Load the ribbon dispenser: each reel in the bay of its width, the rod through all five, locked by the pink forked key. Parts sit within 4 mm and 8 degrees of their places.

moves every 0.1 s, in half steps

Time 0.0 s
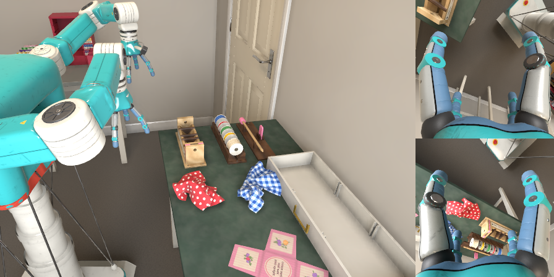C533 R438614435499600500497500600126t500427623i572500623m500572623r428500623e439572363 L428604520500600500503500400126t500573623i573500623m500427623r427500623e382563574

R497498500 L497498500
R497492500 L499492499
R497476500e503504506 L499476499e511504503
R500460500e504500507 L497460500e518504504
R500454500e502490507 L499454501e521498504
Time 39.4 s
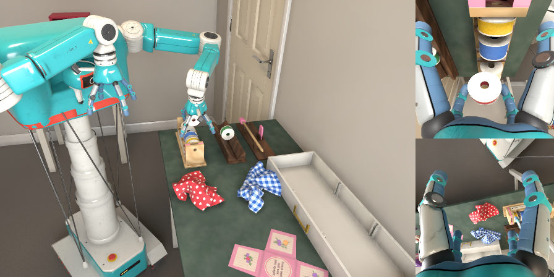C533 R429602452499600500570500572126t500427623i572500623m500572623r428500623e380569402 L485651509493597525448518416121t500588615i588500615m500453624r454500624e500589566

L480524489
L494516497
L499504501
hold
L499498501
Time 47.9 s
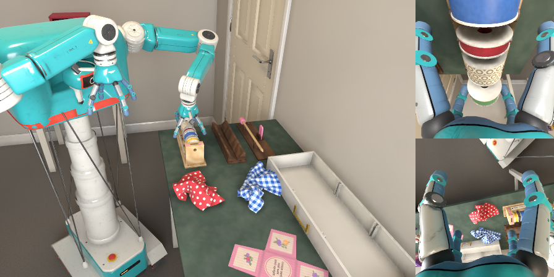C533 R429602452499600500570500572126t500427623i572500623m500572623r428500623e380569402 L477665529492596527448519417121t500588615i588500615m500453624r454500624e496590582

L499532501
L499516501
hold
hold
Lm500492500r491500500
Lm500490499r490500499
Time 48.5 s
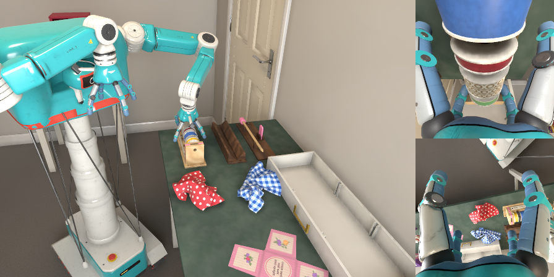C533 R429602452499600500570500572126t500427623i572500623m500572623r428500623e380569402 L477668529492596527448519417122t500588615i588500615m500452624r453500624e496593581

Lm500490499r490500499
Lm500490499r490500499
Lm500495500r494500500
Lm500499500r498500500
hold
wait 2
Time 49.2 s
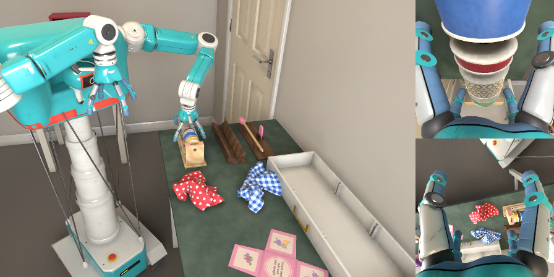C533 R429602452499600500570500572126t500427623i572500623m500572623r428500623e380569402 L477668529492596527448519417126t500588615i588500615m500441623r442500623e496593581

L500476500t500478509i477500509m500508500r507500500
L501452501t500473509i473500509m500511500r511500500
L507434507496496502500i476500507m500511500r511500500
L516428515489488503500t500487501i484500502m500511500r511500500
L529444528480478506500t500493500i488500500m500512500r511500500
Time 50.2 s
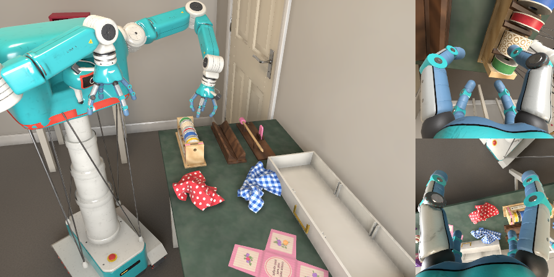C533 R429602452499600500570500572126t500427623i572500623m500572623r428500623e380569402 L493653542476596486486482403065t500549624i544500623m500470623r470500624e482564607

L562510554459454514500t500489500i488500500m500504500r505500500
L561510552459456514500t500488500i488500500
L561510552461456512500t500488500i488500500
L559510551461456512500t500487500i494500500
L559510551459454514500t500494500i495500500
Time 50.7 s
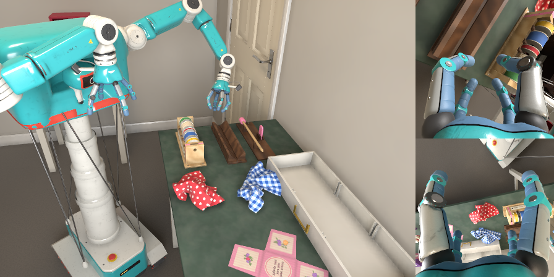C533 R429602452499600500570500572126t500427623i572500623m500572623r428500623e380569402 L511656555480580443530450419043t500531624i528500623m500474623r474500624e478561610

L559510551458454512500t500498499i497500499m500502499r501500499
L559510551458454512500t500498500i498500500m500501500r500500499
L562510551458454512500t500498500
L559512548458454512500r499500500
L555512544461458512500
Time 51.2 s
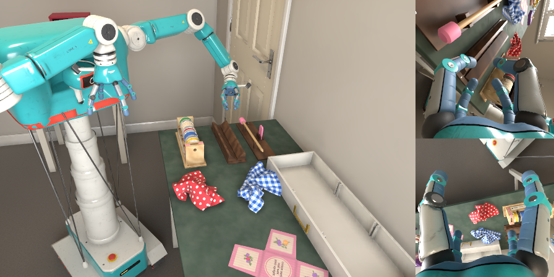C533 R429602452499600500570500572126t500427623i572500623m500572623r428500623e380569402 L528659569504551414564433463038t500526623i526500623m500475623r475500623e480577612

L543514533471466511500e503566497
L533520520479474508500e501556493
L527532506485482505500e504564487
L521546498487486505500
L514548491492492503500
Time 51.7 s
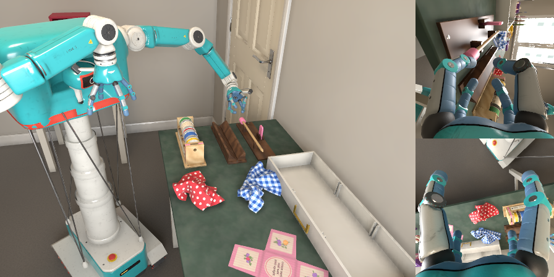C533 R429602452499600500570500572126t500427623i572500623m500572623r428500623e380569402 L538667573521534408574433493038t500526623i526500623m500475623r474500623e480595609

L507544487497496500500
L501526490
L500508497
hold
hold
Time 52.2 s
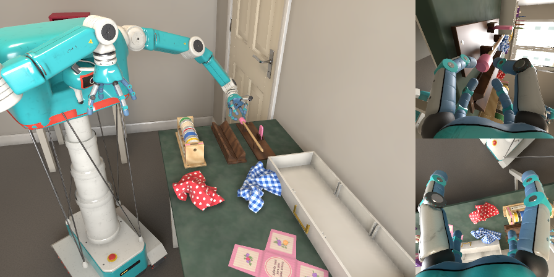C533 R429602452499600500570500572126t500427623i572500623m500572623r428500623e380569402 L539674572523532408574433495038t500526623i526500623m500475623r474500623e480603607

L505502489499500501500
L508506477499500504500
L508508471
L506506476
L504504484
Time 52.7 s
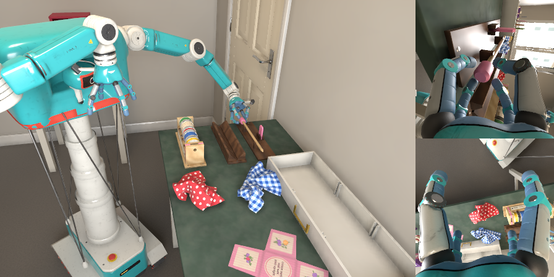C533 R429602452499600500570500572126t500427623i572500623m500572623r428500623e380569402 L541676566522532408576435495038t500526623i526500623m500475623r474500623e481605604

hold
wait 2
Lt500491500i491500500m500509500r508500501
Lt500493499i494500498m500506498r506500499
Lt500485493i479500490m500521490r520500491
Lt500475485i465500476m500535476r535500476
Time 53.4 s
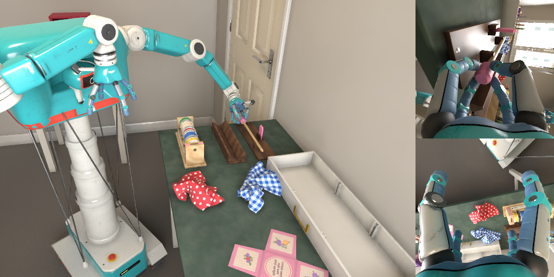C533 R429602452499600500570500572126t500427623i572500623m500572623r428500623e380569402 L541676566522532408576435495025t500519623i520500623m500480623r480500623e481606604

Lt500469477i459500465m500541464r540500465
Lt500475484i465500475m500535474r533500476
L499488501499500499500t500480488i470500481m500530480r528500482
L499472501496500499500
L496456510493500499500i470500480
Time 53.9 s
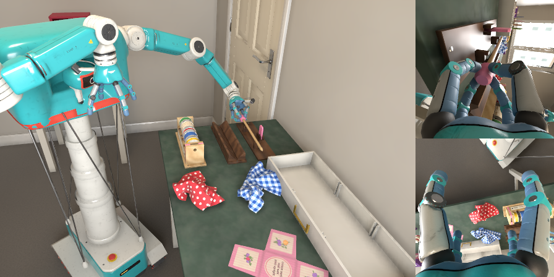C533 R429602452499600500570500572126t500427623i572500623m500572623r428500623e380569402 L541672566522530407575434497020t500517621i517500621m500483621r483500621e481604605

L492444526491500497500
L483446541491500497500
L467460552491500497500
L449478565
L430494577
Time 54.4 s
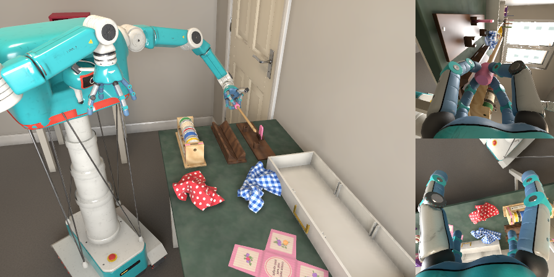C533 R429602452499600500570500572126t500427623i572500623m500572623r428500623e380569402 L532663579523524406574433501020t500517621i517500621m500483621r483500621e477594613

L416502586e474484530
L409504593e474492528
L409504593499502499500
L408504592
L403504585
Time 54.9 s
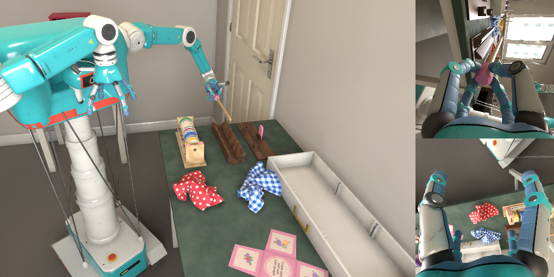C533 R429602452499600500570500572126t500427623i572500623m500572623r428500623e380569402 L508664604523523406574432501020t500517621i517500621m500483621r483500621e469593621

L395504579
L389504565500500500500
L380504548503500500500
L376502534e472490521
L380502524e476494513
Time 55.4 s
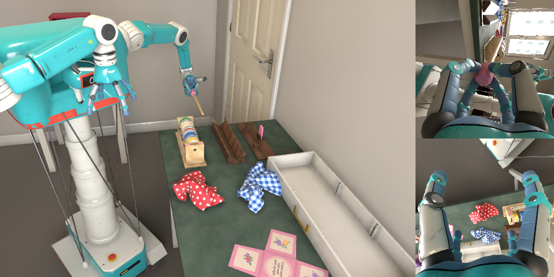C533 R429602452499600500570500572126t500427623i572500623m500572623r428500623e380569402 L476665618524525406573432500020t500517621i517500621m500483621r483500621e459592628

L394502510501502501500e478496515
L413502492e483492512
L436502480e492492506
L455502474500500500500
L474500478
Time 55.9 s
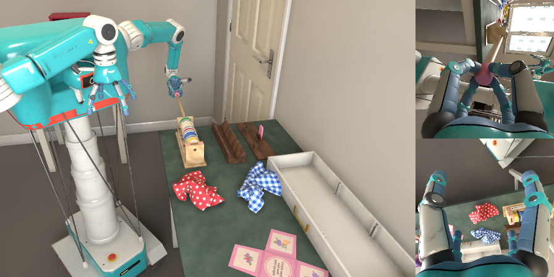C533 R429602452499600500570500572126t500427623i572500623m500572623r428500623e380569402 L457666615523526406574432500020t500517621i517500621m500483621r483500621e456590631

hold
L499498499
hold
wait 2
L504500490503500500500
L508500477504498501500
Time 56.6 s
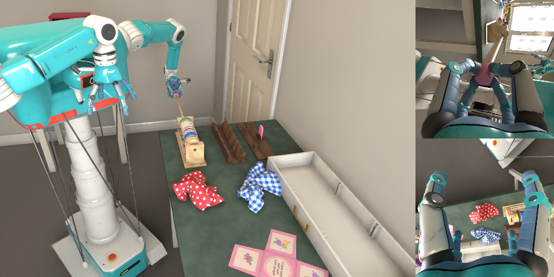C533 R429602452499600500570500572126t500427623i572500623m500572623r428500623e380569402 L457667613523527406574432499020t500517621i517500621m500483621r483500621e456589631

L509498470
L508498469i470500478
L509498467
L509498462
L511498450
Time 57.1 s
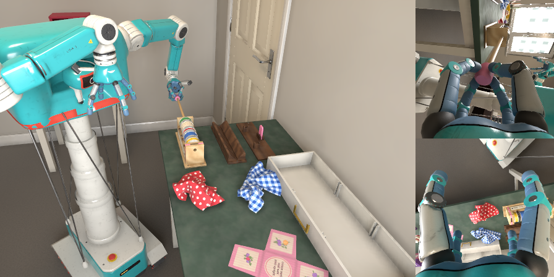C533 R429602452499600500570500572126t500427623i572500623m500572623r428500623e380569402 L460667604524528407574433499020t500517621i517500621m500483621r483500621e460585629

L515498437
L517498433
L517498433
L515498432
L515498432
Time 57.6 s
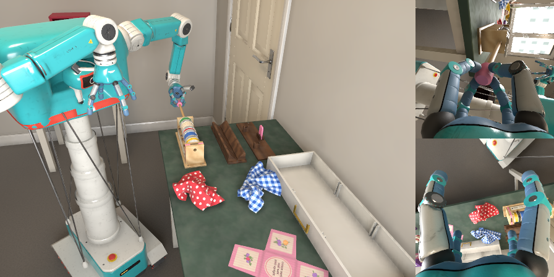C533 R429602452499600500570500572126t500427623i572500623m500572623r428500623e380569402 L464667586523528407574433499020t500517621i517500621m500483621r483500621e464581626

L518498432
L518498432
L517498430500498497500
L515498432
L515498437500500500500
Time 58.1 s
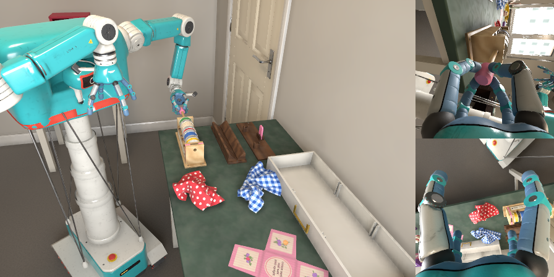C533 R429602452499600500570500572126t500427623i572500623m500572623r428500623e380569402 L469667567524527407574432499020t500517621i517500621m500483621r483500621e467581624

L514498442
Re500498500 L513498449e512508490
L510498454
L510498460
L509498464
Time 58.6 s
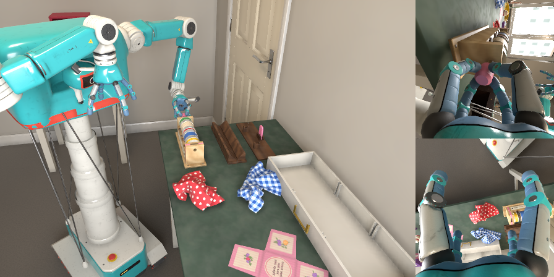C533 R429602452499600500570500572126t500427623i572500623m500572623r428500623e380568402 L472667553524527407574433499020t500517621i516500621m500483621r483500621e470583621

L506498470
L505498477
L503498489
hold
Lt500477486i466501475m500534475r532501478
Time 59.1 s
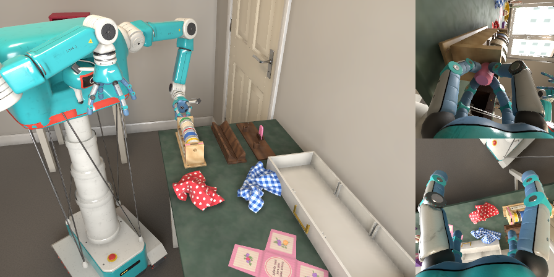C533 R429602452499600500570500572126t500427623i572500623m500572623r428500623e380568402 L473667549524528407574433499019t500517621i516500621m500484621r483500621e471584621

Lt500474483i464501470m500537470r535501473
Lt500479487i469501478m500531478r529501480
Lt500492497i488500495m500512495r511500495
Lt500501500i501500500m500499500r499500500
Lt500502500i502500500m500498500r498500500
Lt500503500i503500500m500497500r497500500
Lt500504500i503500500m500497500r496500500
Lt500507501i507500501m500493501r493500501
Li507500501m500493501r493500501
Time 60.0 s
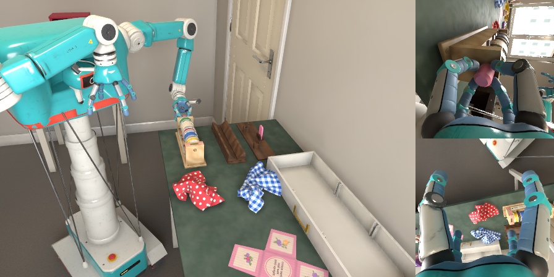C533 R429602452499600500570500572126t500427623i572500623m500572623r428500623e380569402 L473667548524528407574433499028t500521622i521500622m500480622r479500621e471584621

Lt500505501r495500501
Lt500505501r497500501
L500498503t500505501
L496496518t500505501i501500500m500499500r498500501
L494492533501502499500
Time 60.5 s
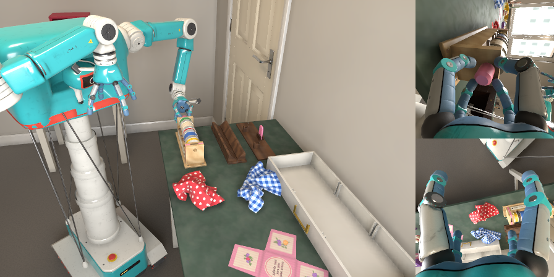C533 R429602452499600500570500572126t500427623i572500623m500572623r428500623e380568402 L473667549524527407574433499041t500528623i527500623m500473623r473500623e470584621

L502480538507506496500t500500501
L518468533513514493500t500498500
L535450527521524487500
L551438521528532482500
L568442512533538479500
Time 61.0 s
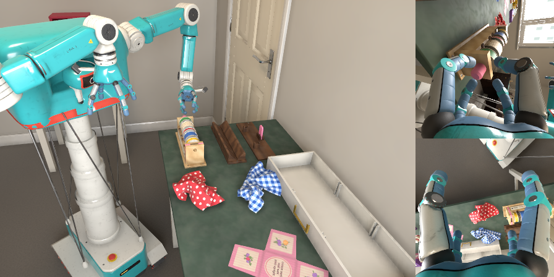C533 R429602452499600500570500572126t500427623i572500623m500572623r428500623e380568402 L479657558511540409565428476041t500528623i527500623m500473623r472500623e474564615

L579456501536540479500
L592476485538542478500
L597492473536540479500
L588498474532534481500
L572500477526528484500
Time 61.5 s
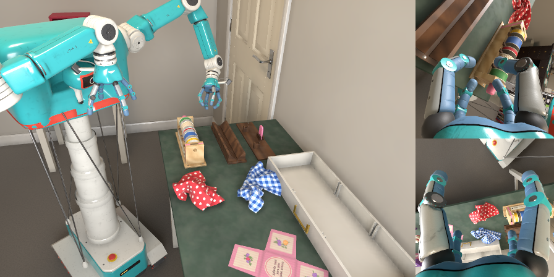C533 R429602452499600500570500572126t500427623i572500623m500572623r428500623e380568402 L503653554490568427533433434041t500528623i527500623m500473623r472500623e475553609

L563500477524526487500
L562502479524524487500
L565502481525524485500
L565502481525526485500
L572504477529530484500
